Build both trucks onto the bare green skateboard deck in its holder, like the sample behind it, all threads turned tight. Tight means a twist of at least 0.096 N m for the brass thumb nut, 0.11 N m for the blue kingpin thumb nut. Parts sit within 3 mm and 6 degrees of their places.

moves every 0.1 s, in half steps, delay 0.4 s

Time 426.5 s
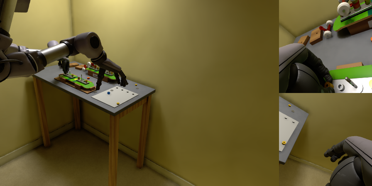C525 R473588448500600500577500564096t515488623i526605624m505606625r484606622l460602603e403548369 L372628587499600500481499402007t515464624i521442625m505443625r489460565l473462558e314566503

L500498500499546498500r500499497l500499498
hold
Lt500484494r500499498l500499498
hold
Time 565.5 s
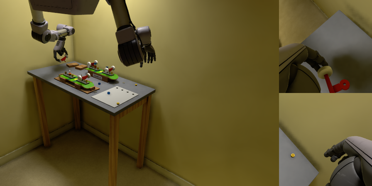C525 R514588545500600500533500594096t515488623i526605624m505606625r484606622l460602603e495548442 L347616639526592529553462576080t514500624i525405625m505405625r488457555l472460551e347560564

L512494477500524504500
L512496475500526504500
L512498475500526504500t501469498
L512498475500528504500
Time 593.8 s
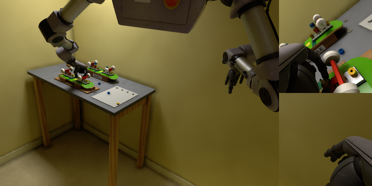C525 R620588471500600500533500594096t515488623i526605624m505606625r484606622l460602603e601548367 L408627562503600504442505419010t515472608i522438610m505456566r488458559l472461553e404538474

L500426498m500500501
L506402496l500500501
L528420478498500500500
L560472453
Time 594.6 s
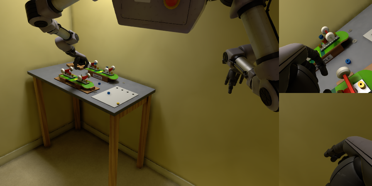C525 R620588471500600500533500594096t515488623i526605624m505606625r484606622l460602603e601548367 L410610560502600504442505419014t516474608i523433610m505457574r489460566l473462559e391519471

L588530429
L586530429500502502500
L588532429498502502500
L590532428
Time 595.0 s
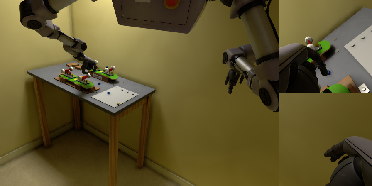C525 R620588471500600500533500594096t515488623i526605624m505606625r484606622l460602603e600548368 L430615544502600502441503419014t516474608i523433610m505457574r489460566l473462559e394528455

L590532428
L588530429498500500500
L590532426
L588532429498502500500
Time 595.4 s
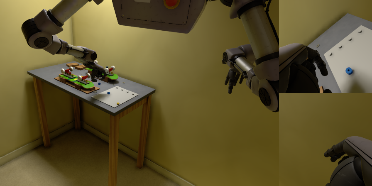C525 R620588471500600500533500594096t515488623i526605624m505606625r484606622l460602603e600548368 L448621529501600502441502419014t516474608i523433610m505457574r489460566l473462559e409544437

L579528435498502500500
L564522449
L541514467498500500500
L521508484
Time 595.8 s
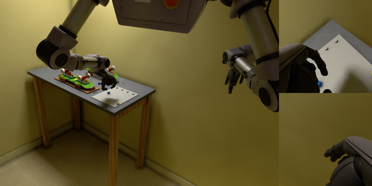C525 R620588471500600500533500594096t515488623i526605624m505606625r484606622l460602603e600548368 L464627516500600501441501419014t516474608i523433610m505457574r489460566l473462559e427552424

hold
hold
hold
L498520498
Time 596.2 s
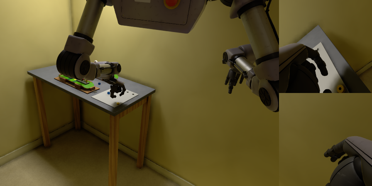C525 R620588471500600500533500594096t515488623i526605624m505606625r484606622l460602603e600548368 L478632505500600500440500420014t516474608i523433610m505457574r489460566l473462559e448556412

L498540498
L498546500
L500540502
L500530500
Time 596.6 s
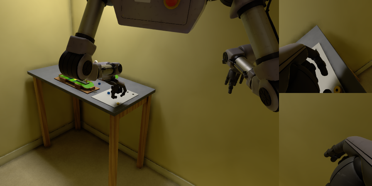C525 R620588471500600500533500594096t515488623i526605624m505606625r484606622l460602603e600548367 L478632505500600500440500420014t516474608i523433610m505457574r489460566l473462559e448556412

L500524498
hold
hold
L500500500
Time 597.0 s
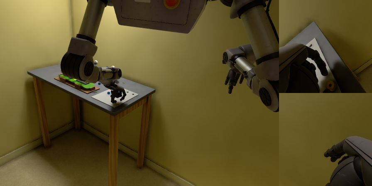C525 R620588471500600500533500594096t515488623i526605624m505606625r484606622l460602603e600548367 L478641505500600500440500420014t516474608i523433610m505457574r489460566l473462559e449558415

hold
Lt500499500i500502500
Lt500495500i500505500
Li500505500
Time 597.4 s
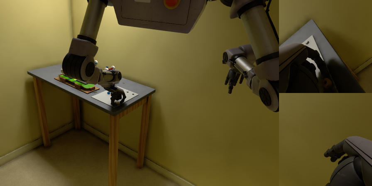C525 R620588471500600500533500594096t515488623i526605624m505606625r484606622l460602603e600548367 L478643505500600500440500420014t516474608i523433610m505457574r489460566l473462559e449558416

Li500505500
Lt500498500i500505500
Li500505500
Li500501500
Lt500499499i500502498
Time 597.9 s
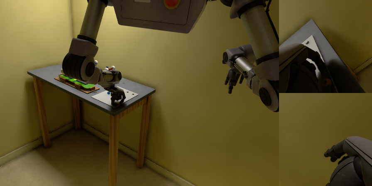C525 R620588471500600500533500594096t515488623i526605624m505606625r484606622l460602603e600548367 L478643505500600500440500420007t516469608i522439610m505457574r489460566l473462559e449558416

Lt501496498i500504497m500500497r500500498l500500498
Lt501495498i500505497r500500497
Lt501494498i500506498m500500497r500500497l500500497
Lm500500497r500500497
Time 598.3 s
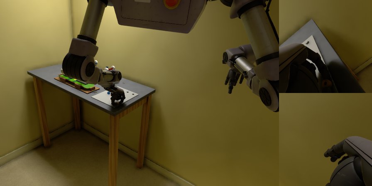C525 R620588471500600500533500594096t515488623i526605624m505606625r484606622l460602603e601548367 L478643505500600500440500420005t515469609i522442610m505457574r489460566l473462559e449558416

Lt501494498i500506498m500500497r500500497l500500498
Lt501493498i499507497m500500497r500500497l500500498
Lm500500497r500499497l500500498
L500496500m500500497r500499497l500499498
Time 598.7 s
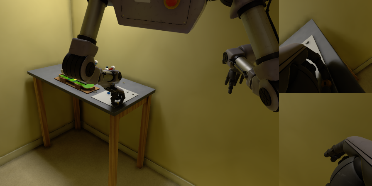C525 R620588471500600500533500594096t515488623i526605624m505606625r484606622l460602603e601548367 L478643505500600500440500420003t515468608i522443610m505456570r489460562l473462556e449558416

L498474500t502493497m500500497l500499498
L494448500500494500500t502494498i499506497r500499498l500499498
L474434504500480500500t502497499i500504498m500499498
L454434504500462500500i500503498m500499501r500499501l500499500
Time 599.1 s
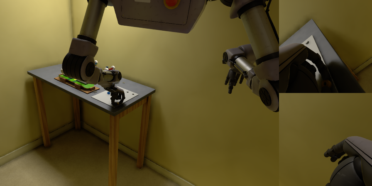C525 R620588471500600500533500594096t515488623i526605624m505606625r484606622l460602603e601548367 L478643505500600500440500420003t514468608i522443610m505456566r488459558l473462554e449558416

L436448507502448500500i500504498r500500502
L429464510502438500500t501495498r500500501
L425476510502434500500i499505497m500500499
L423478510502434500500t501494497i499506497r500500499l500499499
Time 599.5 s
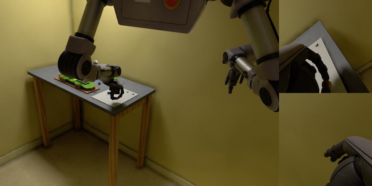C525 R620588471500600500533500594096t515488623i526605624m505606625r484606622l460602603e601548367 L474633505500600500448500415004t515468609i522443610m505456563r488458556l473461552e447555412

L424478508502436500500t502493497
L423478510502434502500i499507496m500500499r500499499
L423478510500434502500r500499499l500500499
L423478510500434502500
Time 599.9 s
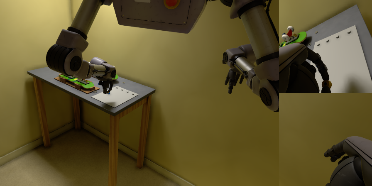C525 R620588471500600500533500594096t515488623i526605624m505606625r484606622l460602603e601548367 L460625507501600501488501401004t515468608i522443610m505455564r488458558l472460552e440550408

L423478510500436502500
L423478510502434502500
L423476510500434502500
L425476510500434502500
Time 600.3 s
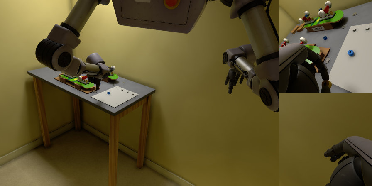C525 R620588471500600500533500594096t515488623i526605624m505606625r484606622l460602603e601548367 L445620509501600501532501405003t515468608i522443610m505455563r488457556l472460551e431547410

L429480510500440504500
L442484507498450504500
L462490505498468502500
hold
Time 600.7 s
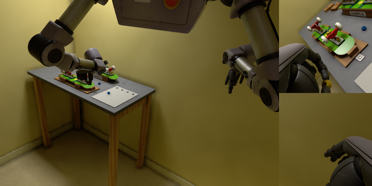C525 R620588471500600500533500594096t515488623i526605624m505606625r484606622l460602603e601548367 L427615511499600502575502434003t515468608i522443610m505455563r488457556l472460551e419545419

Lt502494498i499506497
Lt502496499i500504498
Lt502497499i500503498m500500501r500501501l500501501 B500501499
Lm500500502r500501502l500501502 B504505490
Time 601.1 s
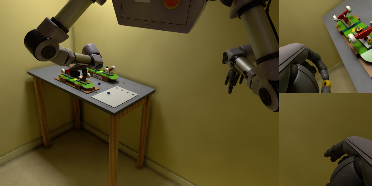C525 R620588471500600500533500594096t515488623i526605624m505606625r484606622l460602603e601548367 L419612512498600502588503453003t515468608i522443610m505455563r488457556l472460551e414544425

Lm500500503r500501502l500501502 B510512473
Lr500501502 B516520455
B521526441
B524529435
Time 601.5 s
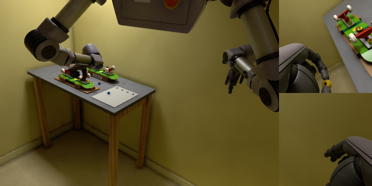C525 R620588471500600500534500594096t515488623i526605624m505606625r484606622l460602603e600548367 L419613513498600502588503453004t516468608i522443610m505455564r488457557l472460551e414544425

B523527438
B519523446
L499500498 B513516463
B506508482
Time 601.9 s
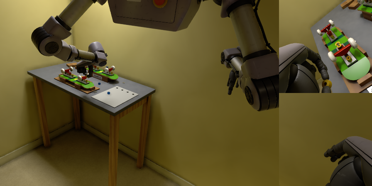C525 R619588465500600500548500588096t515488623i526605624m505606625r484606622l460602603e584548366 L427613538498600502580503440004t516468608i522443610m505455566r488459559l473461553e409544452

hold
hold
hold
hold
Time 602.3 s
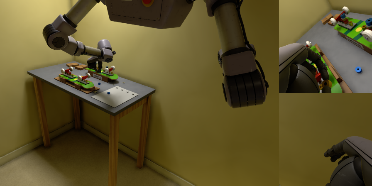C525 R618588462500600500557500582096t515488623i526605624m505606625r484606622l460602603e573548367 L436612555498600502572503431004t516468608i522443610m505455566r488459559l473461553e408544471

hold
L484498508500484500500
L463498516500468500500
L446496526501452502500
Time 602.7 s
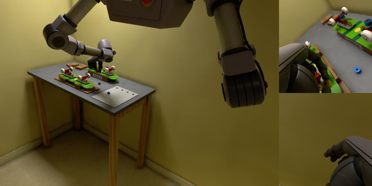C525 R619588461500600500557500582096t515488623i526605624m505606625r484606622l460602603e572548367 L436613555498600502572503431004t516468608i522443610m505455566r488459559l473461553e408544472

L434496530501440502500
L431494532501434502500i500504498l500500501
L429494532499434503500t501495498i500505498
L427494533498434501500m500500499r500499499l500500499
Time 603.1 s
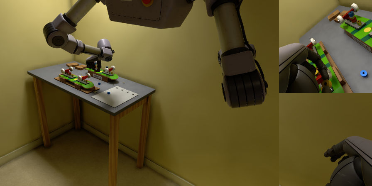C525 R619588461500600500557500582096t515488623i526605624m505606625r484606622l460602603e572548367 L429612557498600502584503446004t516468608i522443610m505455566r488459559l473461553e405542479

L430494534498434501500t501494498i500506497m500500498r500499498l500499498
L429494532499434503500t501493497r500499498
L429494532499434503500i499507496m500500498r500499498l500499499
L429494532498436501500
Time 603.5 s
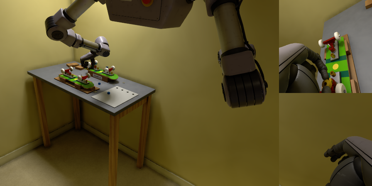C525 R619588461500600500557500582096t515488623i526605624m505606625r484606622l460602603e572548367 L415612564497600501599503490004t516468608i522443610m505455566r488458559l473461553e400536497

L427494533500434500500l500500499
L427496533500434500500
L429498532499436503500
L434512530499440503500
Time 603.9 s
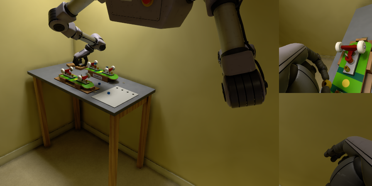C525 R619588461500600500557500582096t515488623i526605624m505606625r484606622l460602603e572548367 L402611570496600499595504530003t515468608i522443610m505455564r488457556l472460552e398530508

L443530525500448500500
L468548512500470500500
L490556502
L501540497
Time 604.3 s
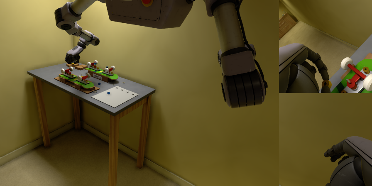C525 R619588461500600500557500582096t515488623i526605624m505606625r484606622l460602603e572548367 L386610578497600496568505573003t515468608i522443610m505455563r488457556l472460551e406532522

L502518499499502503500
Lt502494498i499506497
Lt502497499i500504498
Lm500500501r500501501l500500501
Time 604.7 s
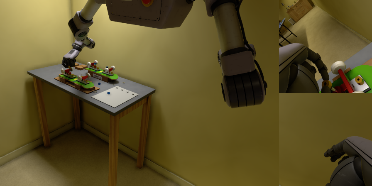C525 R619588461500600500557500582096t515488623i526605624m505606625r484606622l460602603e572548367 L382619579498600496557505582003t515468608i522443610m505455563r488457556l472460551e418539529

L497500499506502498500m500500502r500501502l500501502
L499502498511502496500m500500503r500501502l500501502
L499504496r500501502
L502506499503500497500
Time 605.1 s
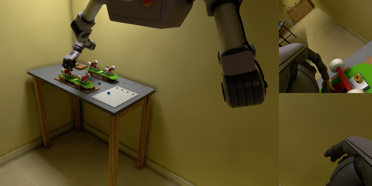C525 R619588461500600500557500582096t515488623i526605624m505606625r484606622l460602603e572548367 L382620579497600495557506582004t515468608i522443610m505455563r488457556l472460551e421540530

L503508501
L500506500m500500499
L500508500r500499499
L500508500
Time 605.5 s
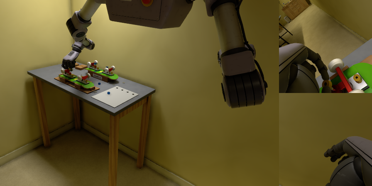C525 R619588461500600500557500582096t515488623i526605624m505606625r484606622l460602603e572548367 L382621579500600500558500581004t516468608i522443610m505455566r488459559l473461553e416539526

L500506500
hold
hold
hold
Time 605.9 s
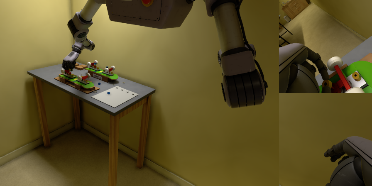C525 R619588461500600500557500582096t515488623i526605624m505606625r484606622l460602603e572548367 L382622579500600500558500581004t516468608i522443610m505455565r488458558l473461553e417540527

L500502500
L500506500
L500510500
L500510500
L500510500
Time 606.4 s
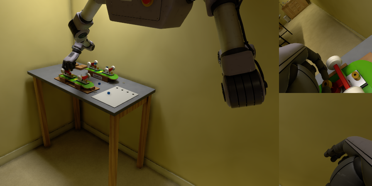C525 R619588461500600500557500582096t515488623i526605624m505606625r484606622l460602603e572548367 L382623579500600500558500581004t516468608i522443610m505455565r488458558l473461553e418540527

L500510500
L500512500
L500512500
L500508500
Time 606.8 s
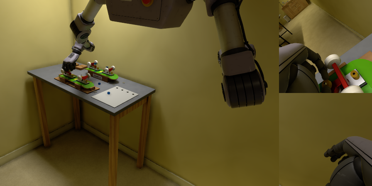C525 R619588461500600500557500582096t515488623i526605624m505606625r484606622l460602603e572548367 L382624579500600500558500581004t516468608i522443610m505455565r488458558l473461553e420541528

hold
Lm500500501r500501501
Ll500500501
hold
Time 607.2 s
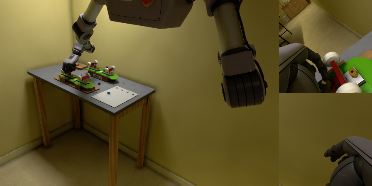C525 R619588461500600500557500582096t515488623i526605624m505606625r484606622l460602603e572548367 L382627579500600500558500581004t516468608i522443610m505455565r488458558l473461553e423542530

Lt500498499i500502499
Lt499500500i500501500m500500499r500499499l500500499
Lt500501500i500499500
hold
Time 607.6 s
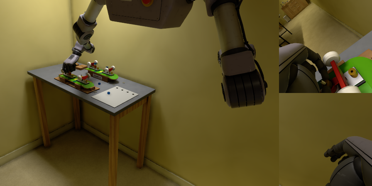C525 R619588461500600500557500582096t515488623i526605624m505606625r484606622l460602603e572548367 L382627579500600500558500581004t516468608i522443610m505455566r488459559l473461553e423542530

Lt501501500i500499500
Lt500501500i500499500
Lt500505500i500494500m500500501r500501501l500500501
Lt500508500i501489499m500501504r500502504l500501503
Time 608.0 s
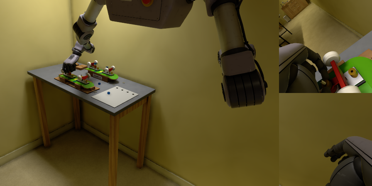C525 R619588461500600500557500582096t515488623i526605624m505606625r484606622l460602603e572548367 L382627579500600500558500581006t515470608i522442610m505455565r488458558l473461553e423542530

Lm500500506r500501505l500501504
Lt500502500m500500506r500501505l500501504
Lt500499500i500499500m500500504r500500504l500501503
Lm500501503l500500502
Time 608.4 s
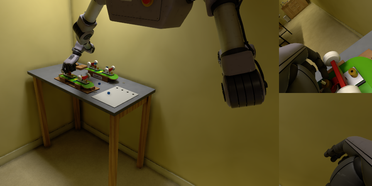C525 R619588461500600500557500582096t515488623i526605624m505606625r484606622l460602603e572548367 L382627579500600500558500581014t515475608i522436610m505456567r488459560l473461554e423542530

L498486501l500500502
L498458501m500500501l500500501
L496424501501502502500
L498400501
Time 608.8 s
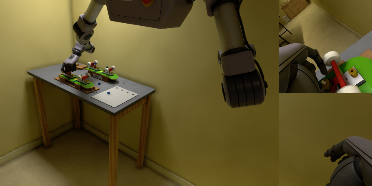C525 R619588461500600500557500582096t515488623i526605624m505606625r484606622l460602603e572548367 L382627579500600500558500581018t515476608i523431609m505456573r489460565l473462558e423542530

L514394503499512498500
L532406505496530495500
L553436506493546494500
L565474508492558495500
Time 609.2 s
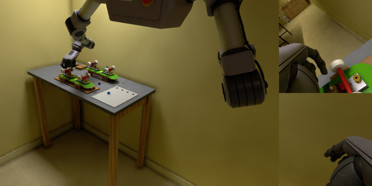C525 R619588461500600500557500582096t515488623i526605624m505606625r484606622l460602603e572548367 L382617579499600501559500581017t515476608i523431609m505457574r489459565l473462559e414538526

L572500510492564495500
L572512512492566496500
L571514514493566498500
L573516514494568500500
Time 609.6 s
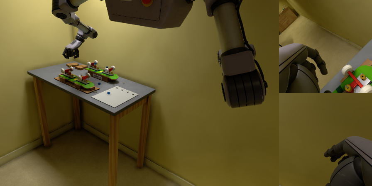C525 R618588461500600500557500582096t515488623i526605624m505606625r484606622l460602603e572548367 L389600580500600499576500565017t515476608i523431609m505457574r489459565l473462559e398516525

L572516512494568500500
L574516511492568501500
L572516512494566502500
L572516512495566504500
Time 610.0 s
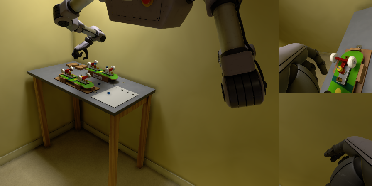C525 R619588461500600500557500582096t515488623i526605624m505606625r484606622l460602603e572548367 L403602582500600493597501524017t515476608i523431609m505457574r489459565l473462559e400525520

L572516512495568504500
L572516512495566504500
L570516511495566504500
L572516510496566506500
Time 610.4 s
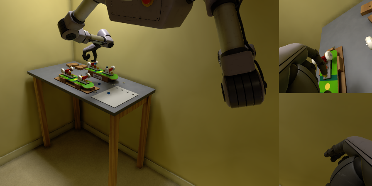C525 R619588461500600500557500582096t515488623i526605624m505606625r484606622l460602603e572548367 L418605585495599489597503477017t515476608i523431609m505457574r489459565l473462559e409541512

L572514510498566505500
L574516509498568505500
L571516508498566507500
L572516510498566507500
